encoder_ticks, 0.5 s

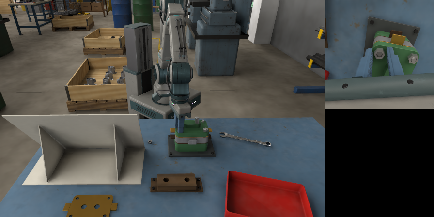R joints 35 18 -9 106 4 55 76, 401 -318 121, 1 -1 -100, -84 54 -1, 24. Torso joints 433. Base. Camera 837 -902 635, -57 64 -51, 75 66 -1
2448,2257,1941,3259,2088,2674,2915,24,433,0,0,2048

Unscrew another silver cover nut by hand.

2370,2264,1847,3256,2122,2681,3358,0,433,0,0,2048
